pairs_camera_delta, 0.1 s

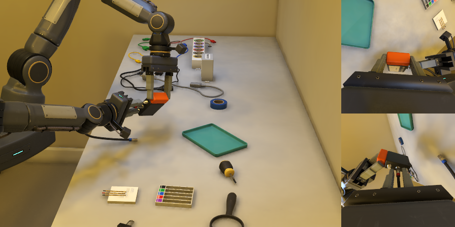R -105 -22 1717, 57 -16 81, -38 81 44, 21. L -37 -56 1723, -4 100 6, -74 1 -67, 59. Camera 809, 0 -91 -40

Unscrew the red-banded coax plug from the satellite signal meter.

R: position x=+0 y=-1 z=+1 rotation rx=+2.0 ry=+0.0 rz=+2.0 grip=-21 | L: position x=+0 y=+0 z=+0 rotation rx=+0.0 ry=-0.1 rz=+0.0 grip=-10
